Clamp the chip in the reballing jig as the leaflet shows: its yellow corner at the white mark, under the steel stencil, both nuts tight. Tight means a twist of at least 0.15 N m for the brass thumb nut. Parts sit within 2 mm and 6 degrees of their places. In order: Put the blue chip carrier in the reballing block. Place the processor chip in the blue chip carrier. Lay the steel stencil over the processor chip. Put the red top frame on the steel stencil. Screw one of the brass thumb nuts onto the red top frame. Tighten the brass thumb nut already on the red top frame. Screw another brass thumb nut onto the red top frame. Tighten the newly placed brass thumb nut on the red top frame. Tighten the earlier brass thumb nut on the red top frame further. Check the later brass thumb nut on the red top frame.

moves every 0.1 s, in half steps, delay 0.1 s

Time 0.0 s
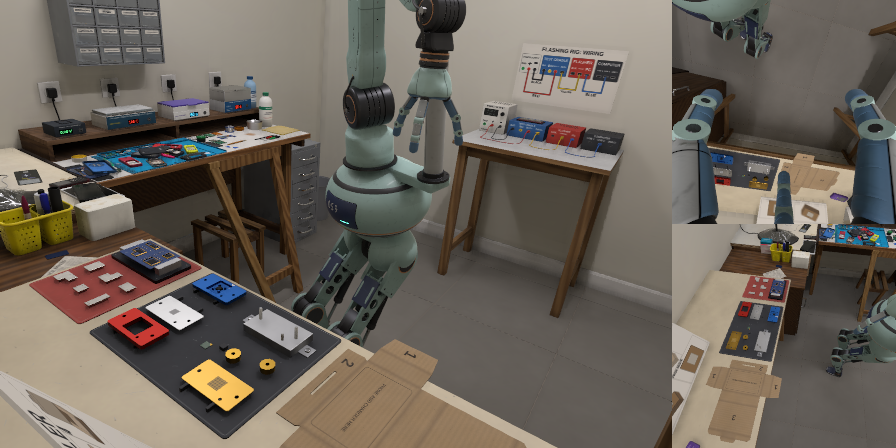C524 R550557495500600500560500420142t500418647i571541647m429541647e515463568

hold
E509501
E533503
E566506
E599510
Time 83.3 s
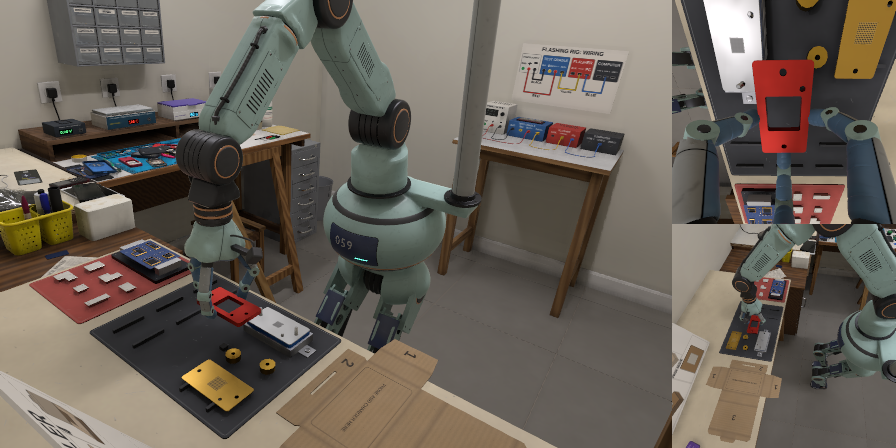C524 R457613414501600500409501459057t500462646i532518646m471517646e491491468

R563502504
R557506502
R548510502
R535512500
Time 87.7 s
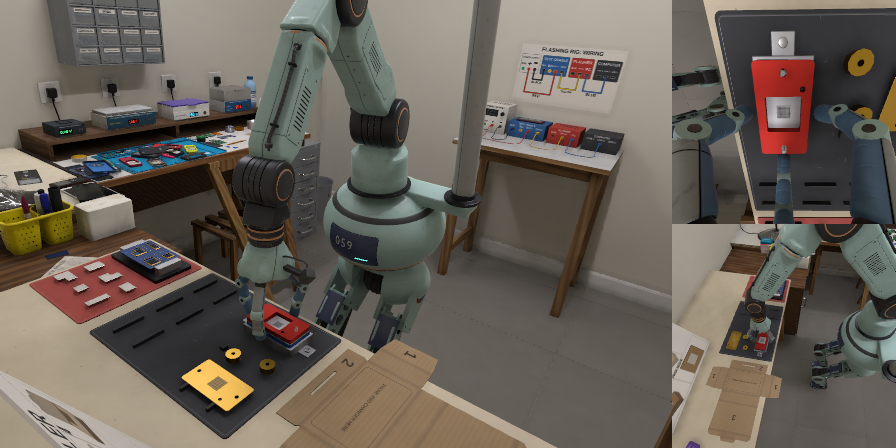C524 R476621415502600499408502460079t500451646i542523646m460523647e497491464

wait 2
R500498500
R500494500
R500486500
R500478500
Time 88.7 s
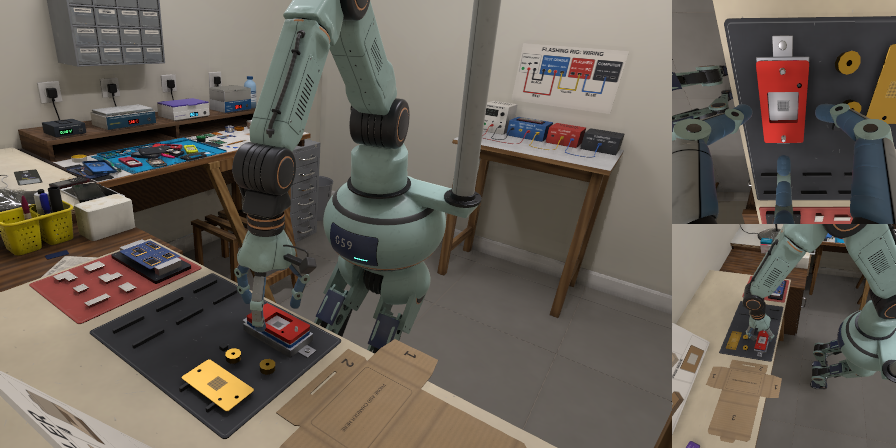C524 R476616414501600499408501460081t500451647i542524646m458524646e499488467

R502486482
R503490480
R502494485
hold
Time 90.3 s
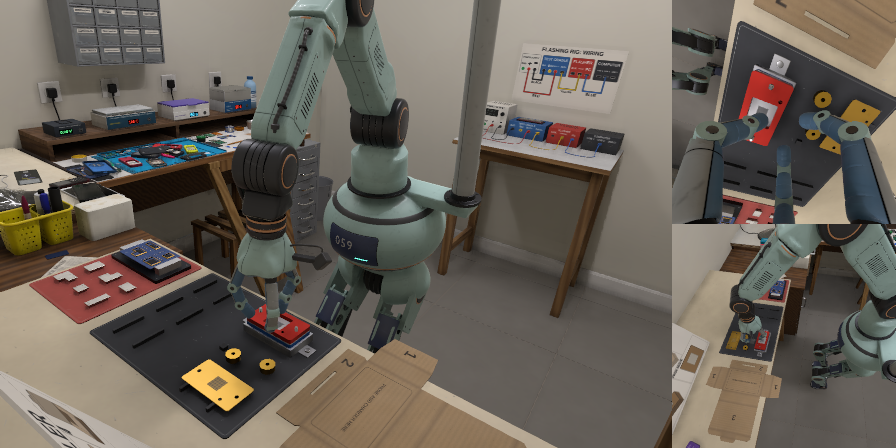C524 R477612403501600500434500425040t500472645i524514645m475514645e500491463

R503502480500464500500t500498501i502501501m498501501
R503502480500464500500t500499501i501501501m499501501
R503502480500464500500
R503502480499464502500
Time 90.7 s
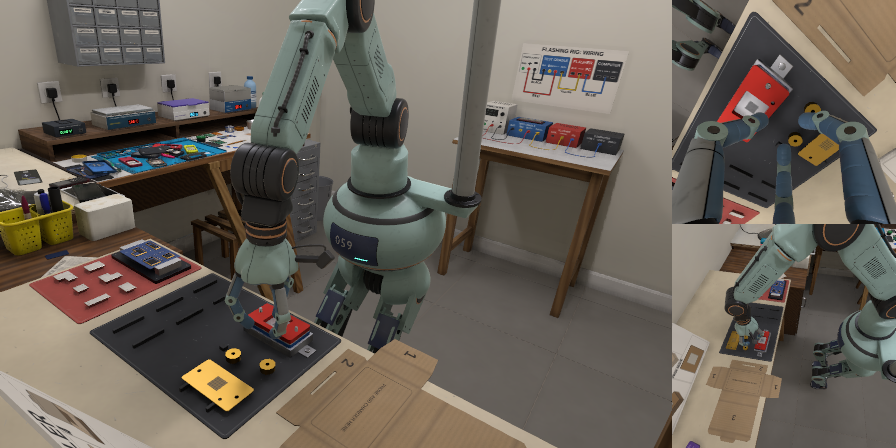C524 R478613399500600500458501409042t500471647i524514646m475514647e500493461

R503502480499462502500
R503502480500462500500
R502504482500464500500
R503508483500464500500
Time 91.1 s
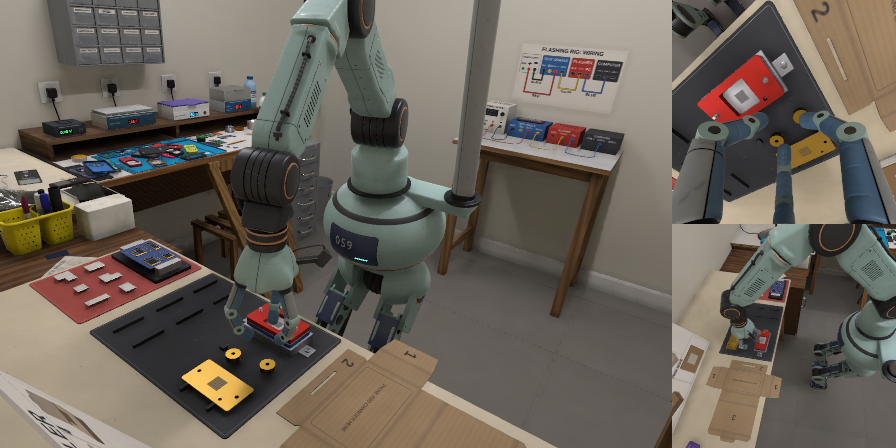C524 R479613395500600500485500401042t500471647i525514647m475515647e501495458

R504512486500464500500
R503516488500464500500
R501518487498464499500
R501518487500464500500
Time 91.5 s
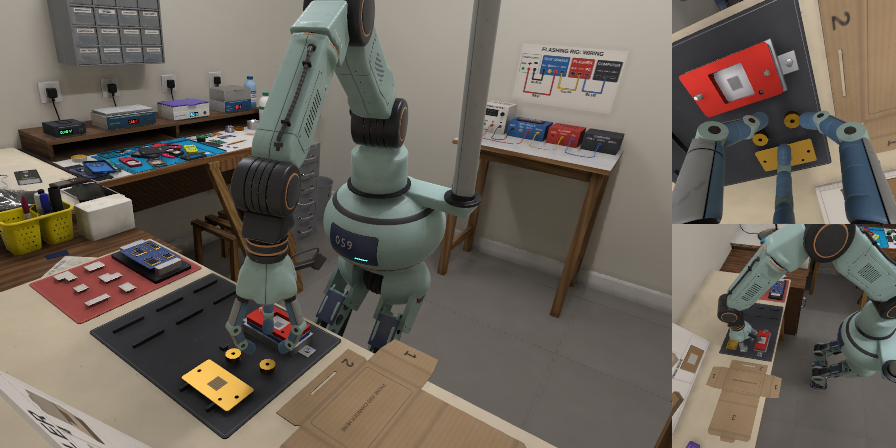C524 R479616392500600500513500401042t500471647i525514647m475515647e501498456

R501514487500468500500
R500510488500472500500
R500510493500478500500
R500508496500486500500
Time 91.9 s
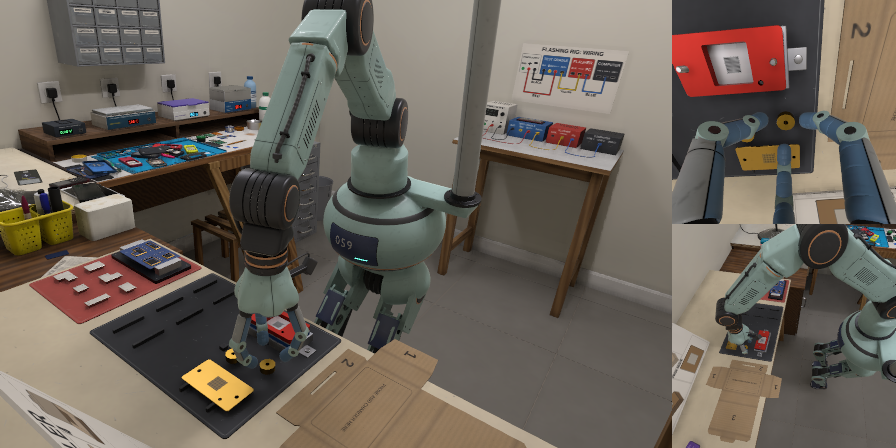C524 R479619389500600501536501407042t500471647i525514647m475515647e500501453

R499502497500494500500
hold
R500500500
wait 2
R500502500
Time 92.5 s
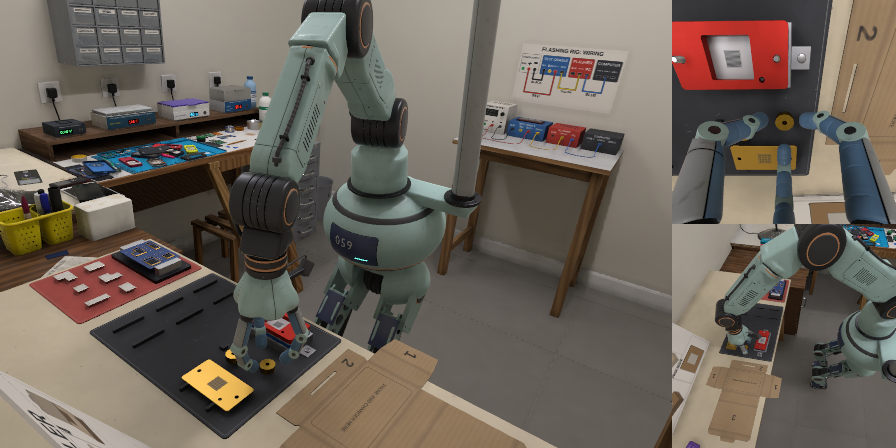C524 R479620389500600501540500408042t500471647i525514647m475515647e500502453

R502504501
R500508500
R500512500
R500514500
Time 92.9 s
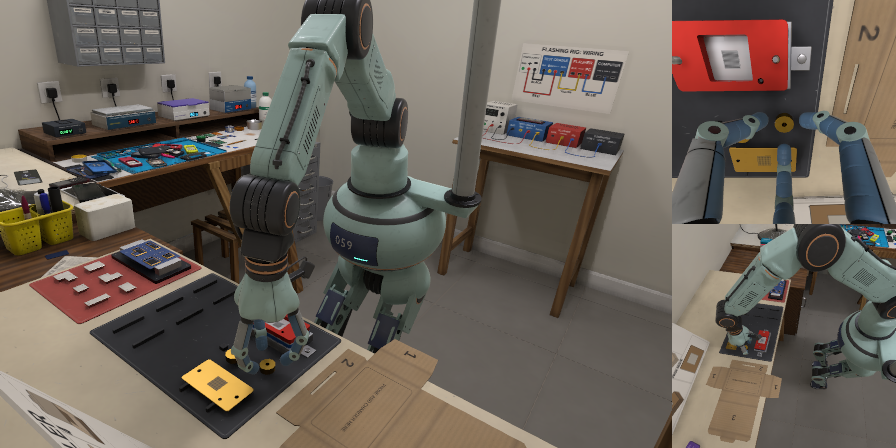C524 R479621389500600500540500408042t500471647i525514647m475515647e500503452

R502516501
R502516501
R500512500
R500508500
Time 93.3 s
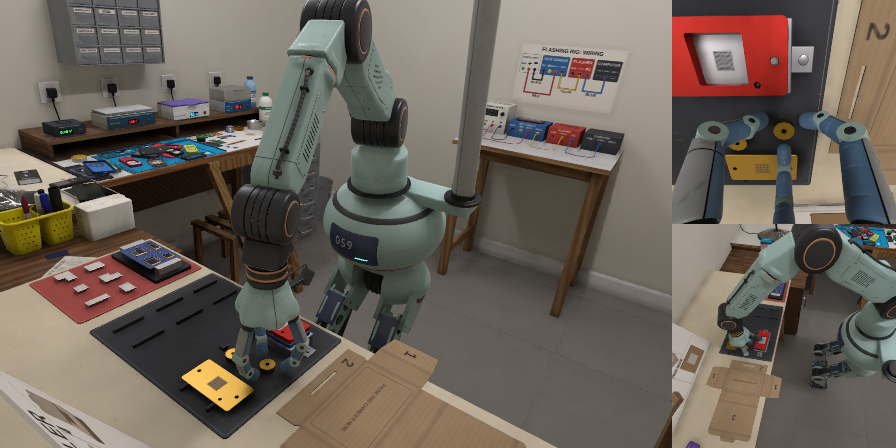C524 R480624389500600501540501408042t500471647i525514647m475515647e500505451

R500506500
hold
hold
hold
Rt500513500i489494500m511494500
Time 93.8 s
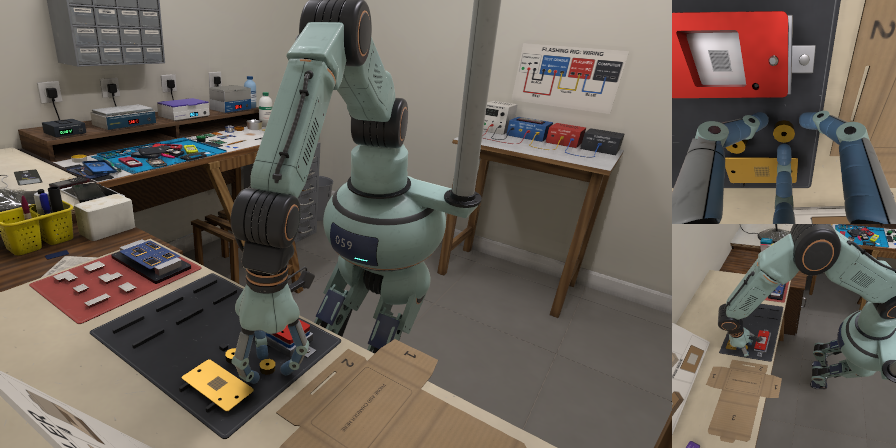C524 R480625389500600501540500408042t500471647i525514647m475515647e500505451

hold
Rt500512499i489494499m511493499
Rt500504498i495497497m505497497
Rt500506496i492495495m508495495
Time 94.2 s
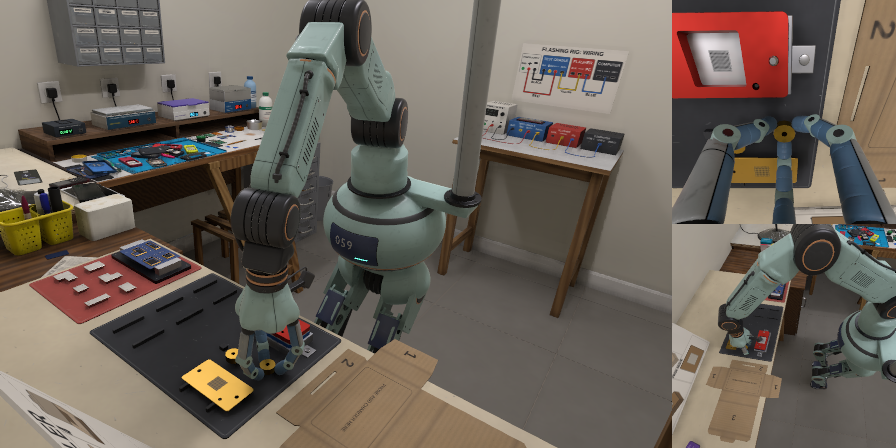C524 R480625389500600501540500408022t500482647i516510648m484510648e500505451

Rt500508495i489493493m511493493
Rt500508496i490494495m510494495
hold
hold
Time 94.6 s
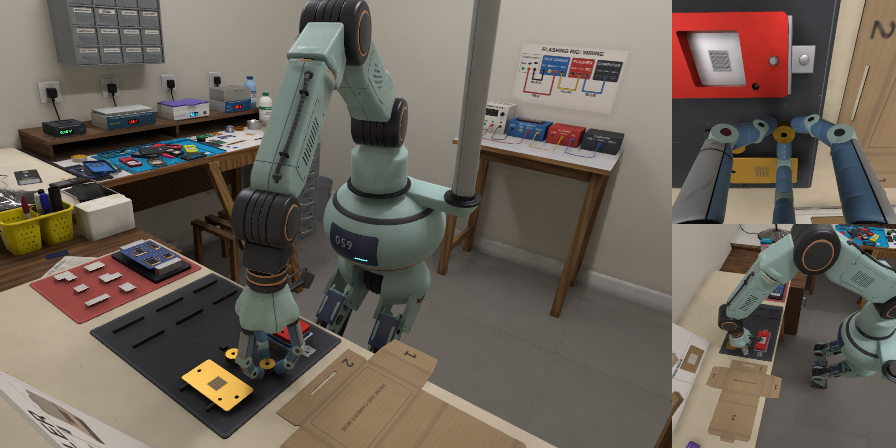C524 R480625389500600501540500408020t500482646i516509646m484509646e500505451

R499496502500496500500
R499492502500492500500
R500486500500488500500
R500480500500484500500
R502478501500478500500
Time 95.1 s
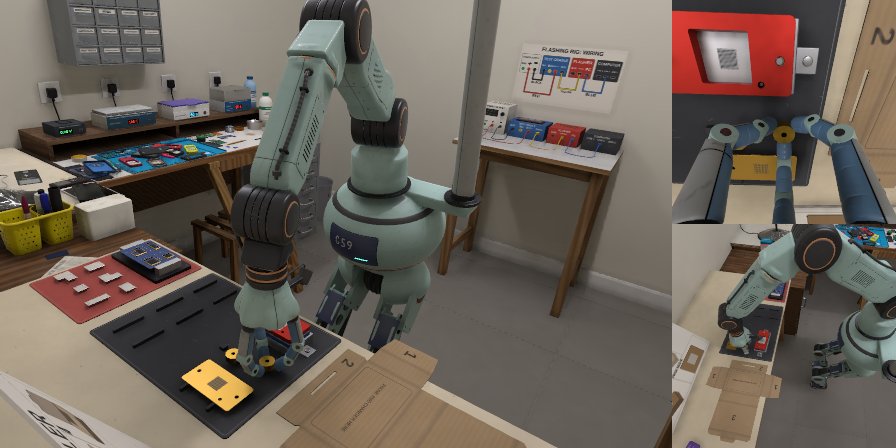C524 R480624389500600501545501410020t500482646i516509646m484509646e500504451

R501478503500470500500
R502480504500464500500
R502482504500462500500
R503482502500464500500
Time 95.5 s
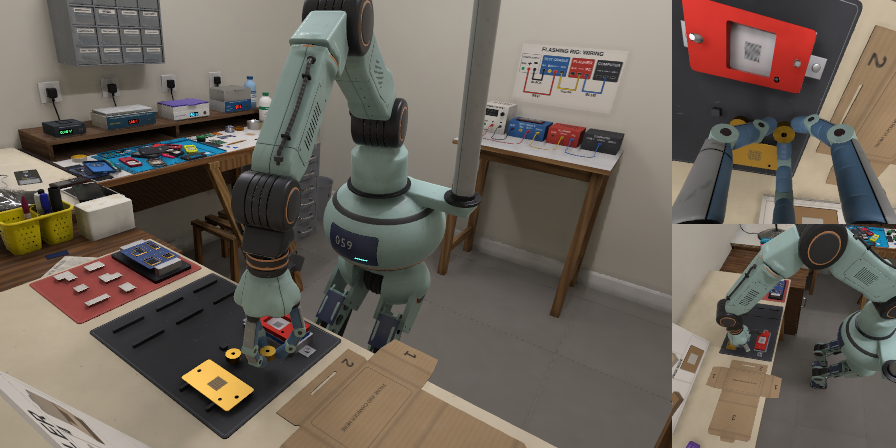C524 R480619389500600500563500422020t500482646i516509646m484509646e500501453

R502482504500464500500
R503486507500462500500
R506492509500462500500
R508496510500464500500
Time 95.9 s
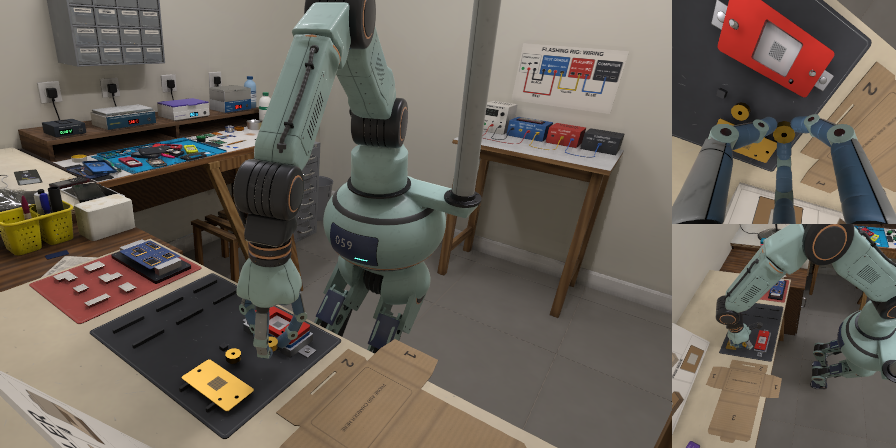C524 R480615390500600500582500443020t500482646i516509646m484509646e501499455

R507496511500462500500
R506494513500462500500
R507494511500464500500
R507498511501464498500
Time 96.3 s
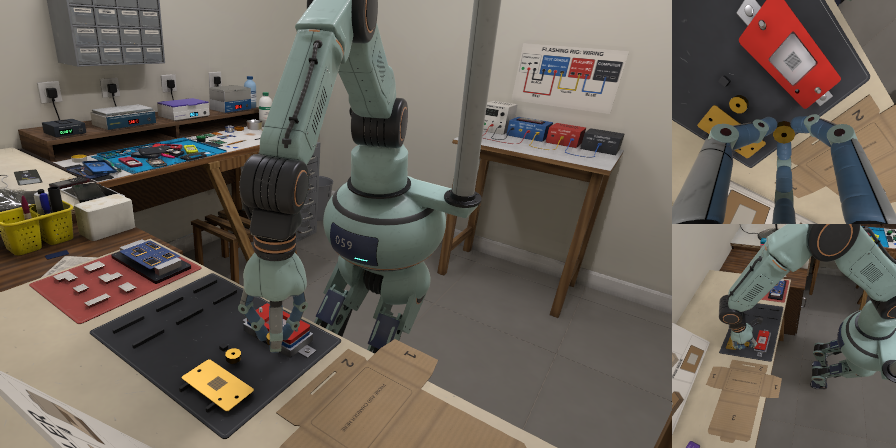C524 R482614393500600500595500469020t500482646i516509646m484509646e502496457

R507498511500462500500
R507496511500462500500
R509496512500464500500
R509498512500464500500
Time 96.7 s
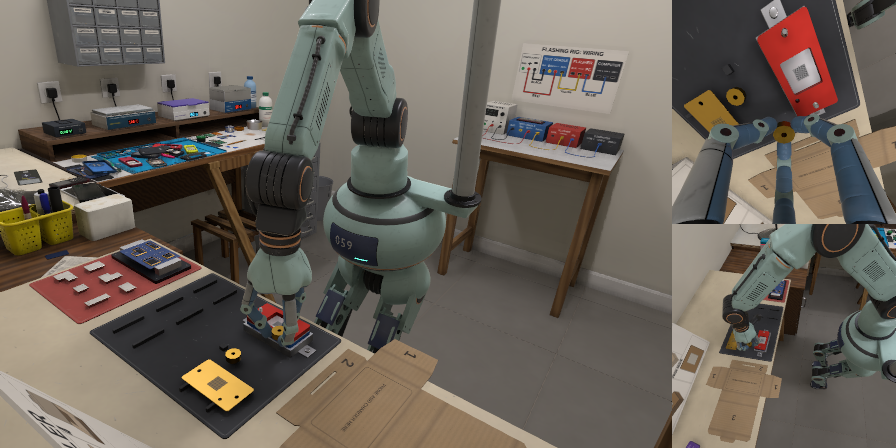C524 R484614395500600500600500497020t500482646i516509646m484509646e503494458

R509500512500462500500
R509500512500462500500
R509502515502464501500
R509502515500462500500
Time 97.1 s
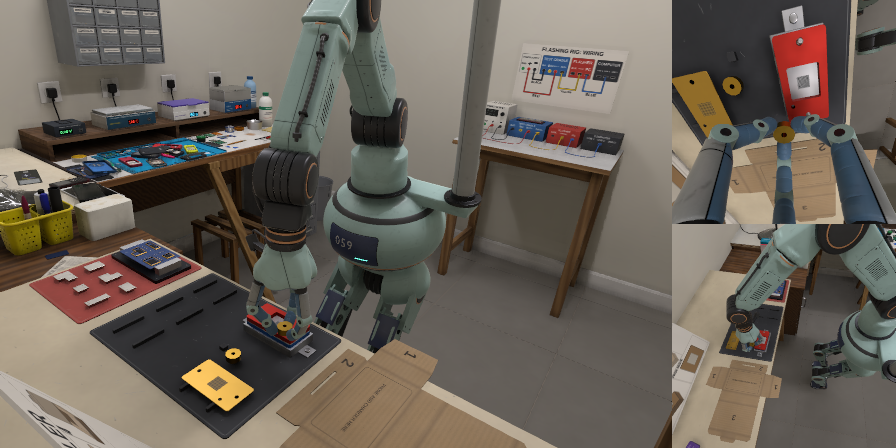C524 R485614398500600500597500525020t500482646i516509646m484509646e504492460

R508502514500462500500
R508500514500464500500
R509500512500464500500
R509500512500462500500
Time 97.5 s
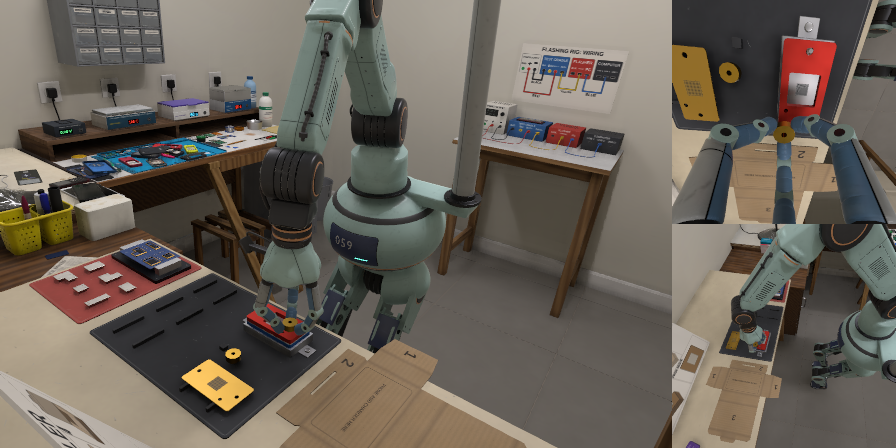C524 R487614401500600500586500551020t500482646i516509646m484509646e504491461

R507502511500462500500
R505506508500464500500
R502506504500464500500
R502506504501466498500
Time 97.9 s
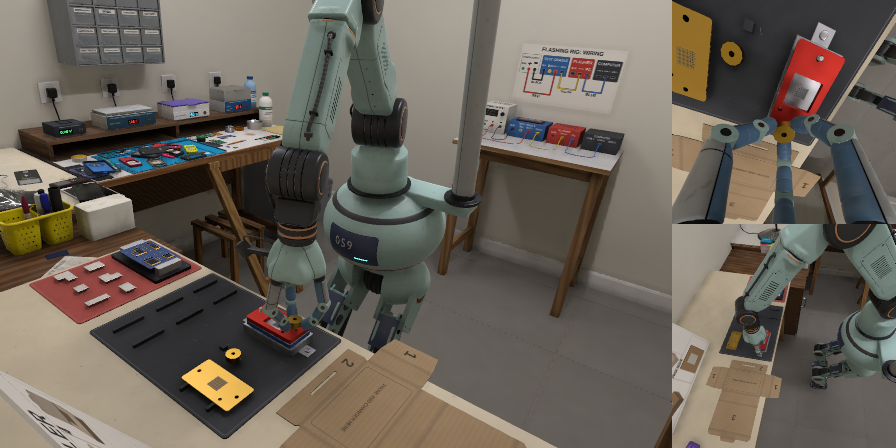C524 R489615404500600499568501573020t500482646i516509646m484509646e505489462

R502506504500472500500
R502506504500478500500
R502504504500484500500
hold
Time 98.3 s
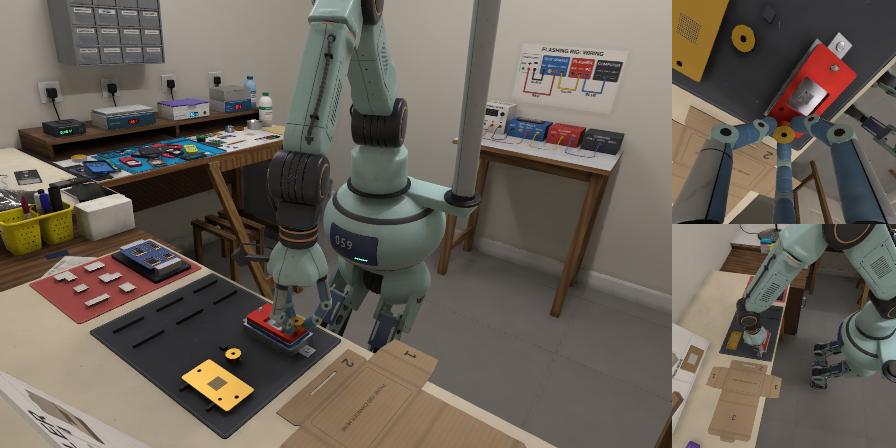C524 R489616404500600500549500587020t500482646i516509646m484509646e505490462

Ri490496495m509493495
hold
hold
R499504502
